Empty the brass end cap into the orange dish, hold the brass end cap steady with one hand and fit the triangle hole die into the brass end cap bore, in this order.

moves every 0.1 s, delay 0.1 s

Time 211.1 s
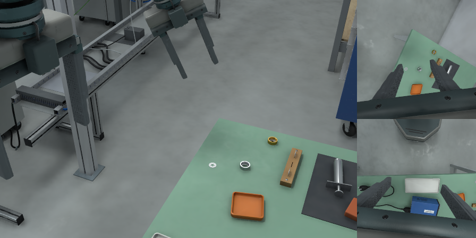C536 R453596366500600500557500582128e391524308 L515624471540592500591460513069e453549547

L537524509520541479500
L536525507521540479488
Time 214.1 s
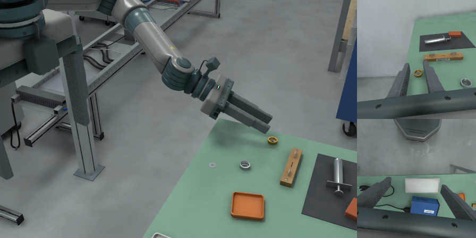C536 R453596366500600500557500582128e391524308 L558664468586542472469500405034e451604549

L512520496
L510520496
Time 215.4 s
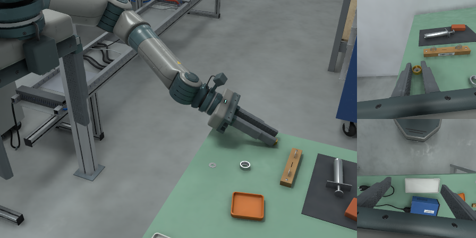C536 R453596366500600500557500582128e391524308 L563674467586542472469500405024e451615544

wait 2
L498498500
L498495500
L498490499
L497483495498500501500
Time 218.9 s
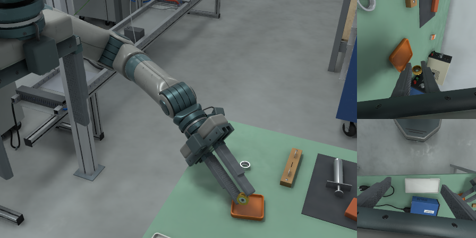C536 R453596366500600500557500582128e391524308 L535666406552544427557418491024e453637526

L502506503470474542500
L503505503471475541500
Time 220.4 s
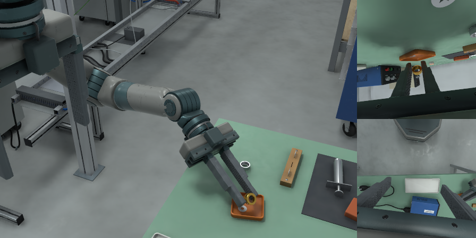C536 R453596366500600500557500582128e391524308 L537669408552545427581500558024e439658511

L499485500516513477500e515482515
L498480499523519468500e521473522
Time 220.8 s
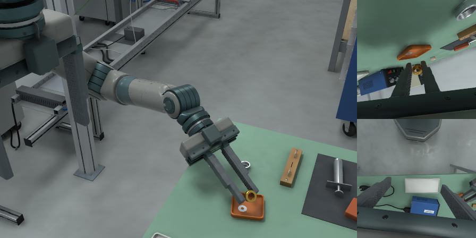C536 R453596366500600500557500582128e391524308 L537666407553544427585476547024e442654515

L486482501533528454500
L481487501534528453500
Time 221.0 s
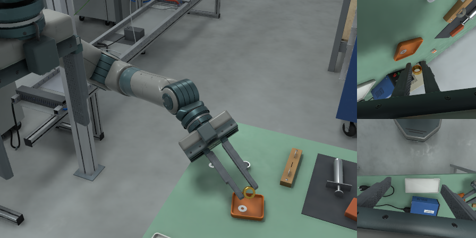C536 R453596366500600500557500582128e391524308 L537663407553544427581450529024e446648520

L476491502534528453500
L474494502533529453500
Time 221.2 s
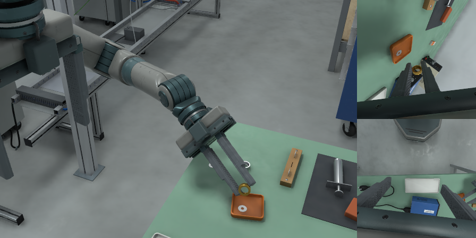C536 R453596366500600500557500582128e391524308 L534660408553544428568427505024e449641525

L473496502533529453500
L473497502534528453500e508468519
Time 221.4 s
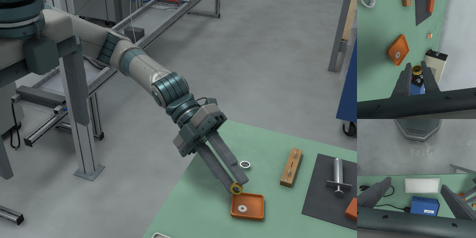C536 R453596366500600500557500582128e391524308 L530659408553544428546413481024e451635530

L473498502534528452500e507472515
L474499501534528452500
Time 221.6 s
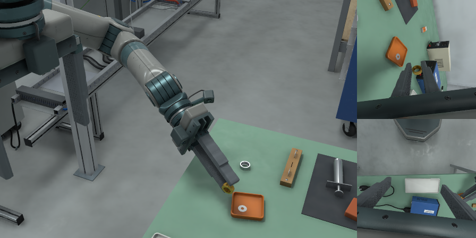C536 R453596366500600500557500582128e391524308 L527659408553543427518410460024e452629533

L474501501534528453500
L474502502534528453500
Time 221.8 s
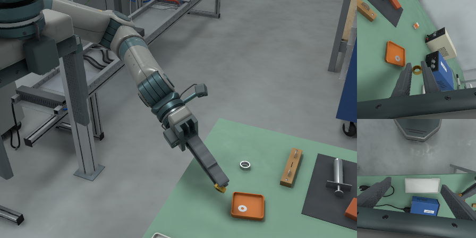C536 R453596366500600500557500582128e391524308 L522659409554543427487419443024e453625536

L474503502533527453500
L474505502532526455500
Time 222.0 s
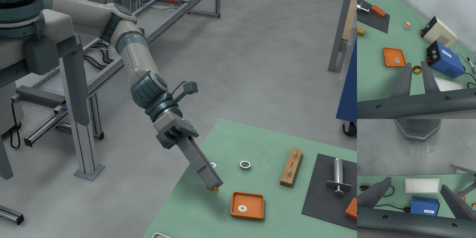C536 R453596366500600500557500582128e391524308 L519660409554543427459438433024e454621538

L477509501528523461500
L482515501523518469500
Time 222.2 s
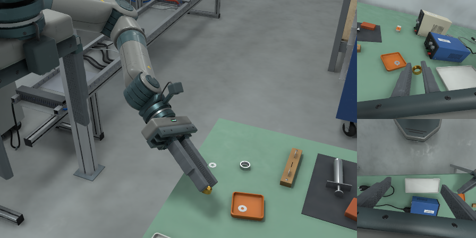C536 R453596366500600500557500582128e391524308 L515660409554542427436464432024e455618539

L488522501515512479500
L493527501
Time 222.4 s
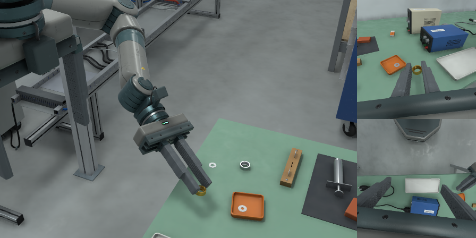C536 R453596366500600500557500582128e391524308 L512662409554542427424488436024e456616539

L496526501503503495500
L497523501
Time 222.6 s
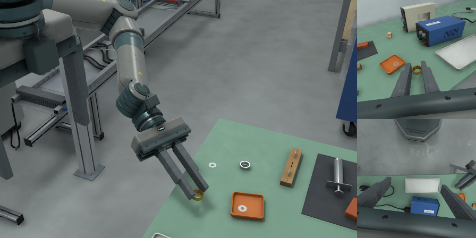C536 R453596366500600500557500582128e391524308 L510667410554542427420498440024e455618539

L498516500
L499510500
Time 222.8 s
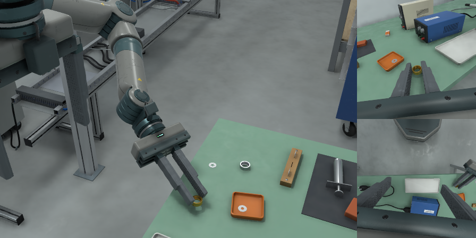C536 R453596366500600500557500582128e391524308 L510671410554542427419500441024e454620539

hold
hold
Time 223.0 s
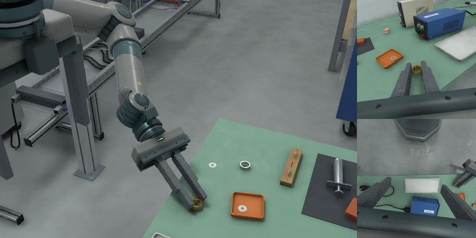C536 R453596366500600500557500582128e391524308 L510673410554542427419500441024e453622538

hold
hold
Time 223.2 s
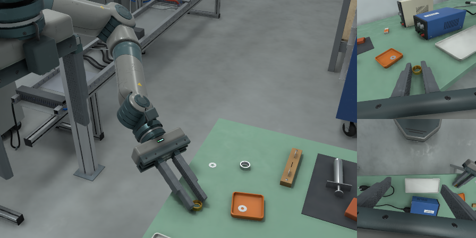C536 R453596366500600500557500582128e391524308 L510674410554542427419500441024e453622538

L499499500500500499511
hold
hold
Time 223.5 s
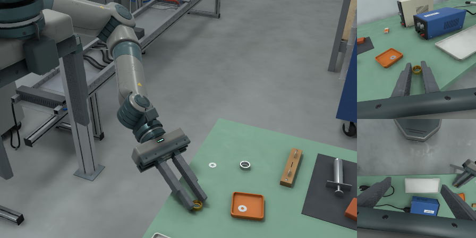C536 R453596366500600500557500582128e391524308 L510674410554542427419500441032e453622538

hold
hold
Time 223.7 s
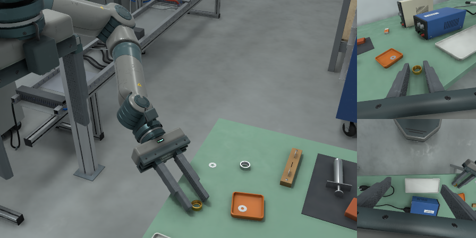C536 R453596366500600500557500582128e391524308 L510674410554541427419500441035e453623538

R499500500501501500500 L498498500
R500502502502502500493 L498496501
R504506506507505500500 L497491502
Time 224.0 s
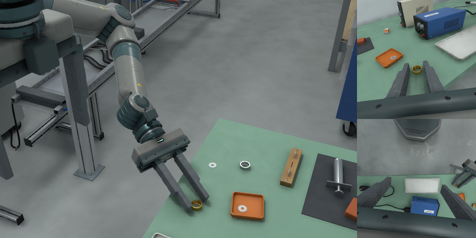C536 R453596366500600500557500582128e391524308 L510674410554541427419500441035e453623538

R507512511513509501489 L496486504e501491505
R513519517521516502500 L497477506500499502500e502485507
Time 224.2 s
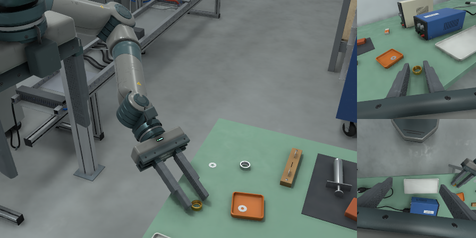C536 R454597367500600504559497581110e391525307 L510672410554541427420500441035e453622539

R518526523528521503487 L501471508498497503500e504480508
R524531528533526505500 L511466508496495506500e508475507
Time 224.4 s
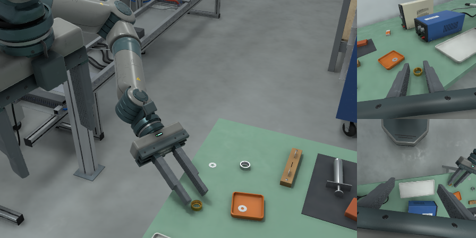C536 R456601370499599515566489575097e392529305 L510669411554542427420500440035e453620540

R527535531536529507485 L522464507494492509500e511476503
R530536532537532509500 L532463506491489513500
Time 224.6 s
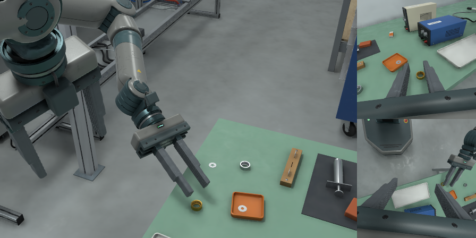C536 R460606374500594533576479562083e393537301 L511664413555542428422496438035e454616541

R531538533537533511485 L538464505490487516500
R533539533535534513500 L541466506489485518500
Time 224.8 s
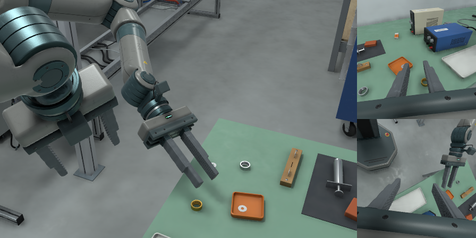C536 R465612379502586551586473543068e394548297 L517658413556543429426487434035e456612541

R535542532533535514484 L543469507489483520494
R537544531530534514500e505568498 L544473508489481523500e512493493
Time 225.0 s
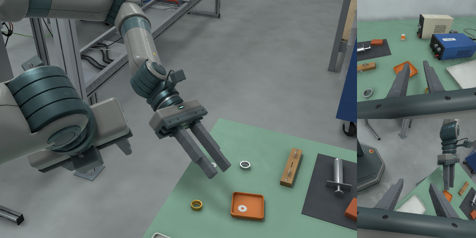C536 R471618385507575565594474521053e395560294 L524653414558544431434476429035e458609541

R537545530527533513489 L544476509488479527488e517494485
R537545528523531512500 L544482510488476531500e520496480
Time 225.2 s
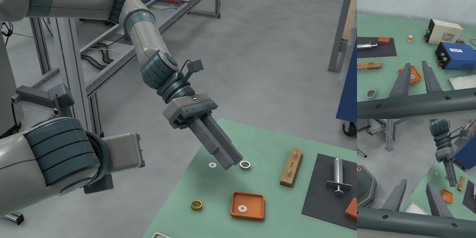C536 R477625389514565575598480499040e395571293 L531649416559548435446463425023e460607539

R536545526518529510495 L542487510489474534496e523498475
R535544523514527508500 L539494511490473537500e524502470
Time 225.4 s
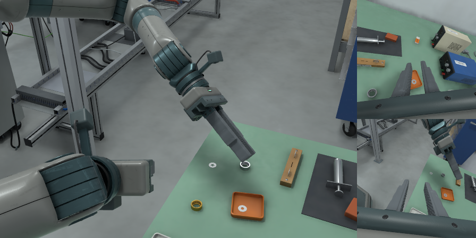C536 R483633394523556579597488480035e396580294 L538646418558553439463450422019e463606537

R533543522511524505500 L535500512492472539495e525506465
R531541521509522503500 L530507513494472541500
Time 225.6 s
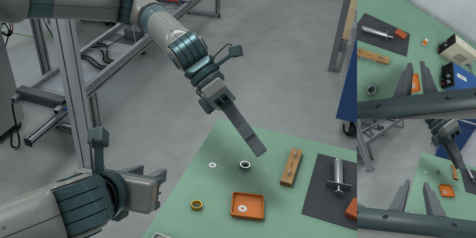C536 R489640398532552579594495466035e398586296 L545646419555562444486441421014e466606533

R530541519507520501500 L527511513496471541500
R529540518505518500500 L523515513498471541500
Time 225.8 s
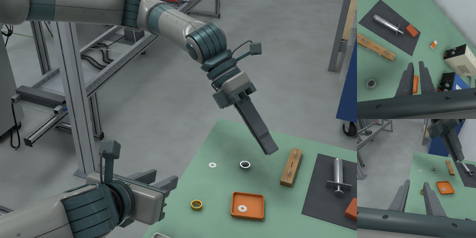C536 R494647401540549578589499455035e400591299 L551647422548572450513438423014e470607528

R528538517504516499500 L521518513501470541500
R524534516503514498500 L518520514503470541500
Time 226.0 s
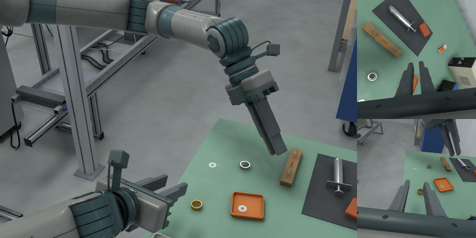C536 R499653404547546575585501447035e402595303 L555650424538581456539442428014e474608521

R520529514502511497500 L516521514506470540497
R515522510501509498500 L514520513507472537497
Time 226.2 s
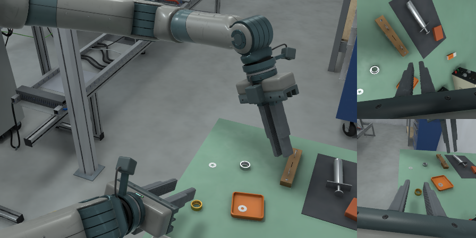C536 R503659406553545572580501440035e404598307 L558654426525589462562455436014e479609512

R510514507501506498500 L511518511509475533497
R506507503 L508514509508480526500
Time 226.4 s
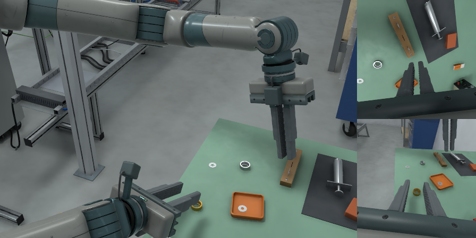C536 R506663408557544570578501437035e406600310 L561657428511594468579472445011e483608502

L505510507507485519500
L502505505505490511500
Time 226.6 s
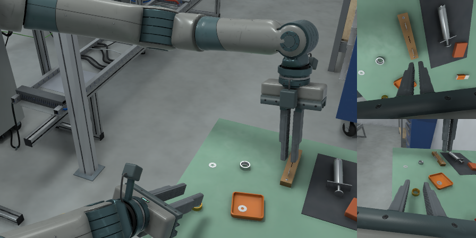C536 R507664408558543569576500436035e407601312 L562660429500596472587487453011e487606491

hold
L500500502502498501500
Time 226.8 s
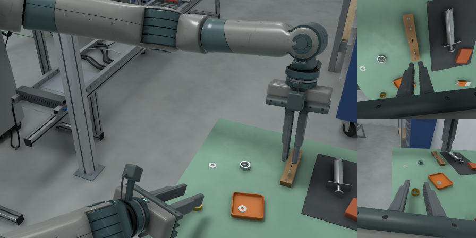C536 R507664408558543569576500435035e407601312 L563661430495597475590494458011e489604485

L499499501
hold
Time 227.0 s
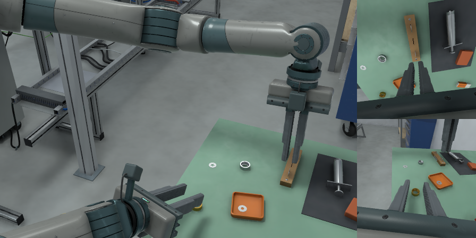C536 R507664409558543569576500435035e407601312 L563661431494597476591495459011e489603484

hold
hold
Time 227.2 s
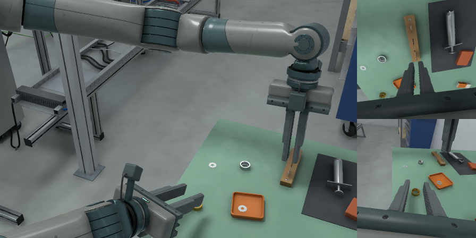C536 R507664408558543569576500435035e407601312 L563661431494597476591495459011e489603484

hold
R497498500
R497497500
R497497500
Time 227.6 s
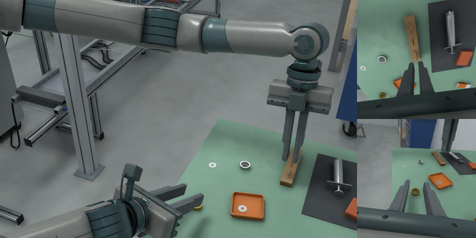C536 R507664408558543569576500435035e407601312 L563661431495597476591495459011e489603484

hold
hold
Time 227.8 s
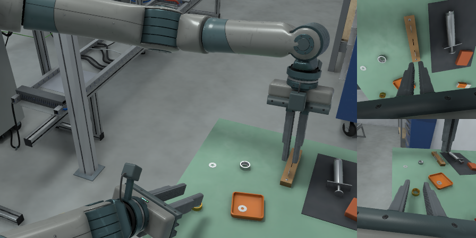C536 R507664408558543569576500435035e407601312 L563661431495597476591495459011e489603484

hold
R501503503
R503507506
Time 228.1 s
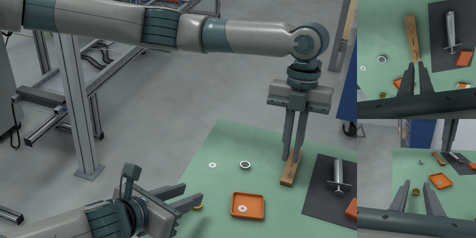C536 R506664408558543569576500435035e407601312 L563661431495597476591495459011e489603484

R507514510
R510519511
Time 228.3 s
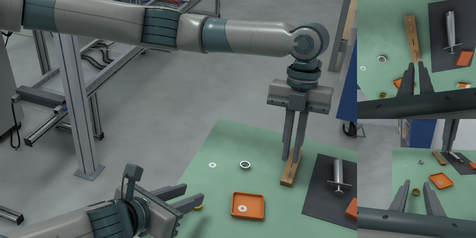C536 R507665409558543569576500435035e407602313 L563661431495597476591495459011e489603484

R509519510
R506518507
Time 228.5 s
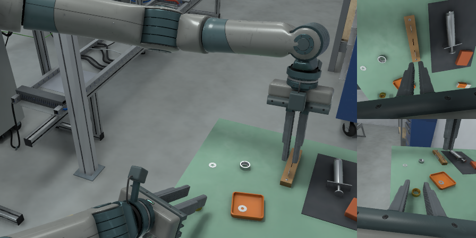C536 R509669411558543569576500436035e407606316 L563661431495597476591495459011e489603484

R502513504
R500508502
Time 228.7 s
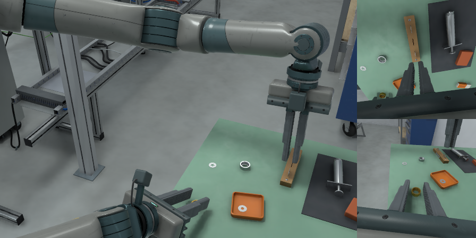C536 R510672412558543569576500436035e407610318 L563661431495597476591495459011e489603484

hold
hold
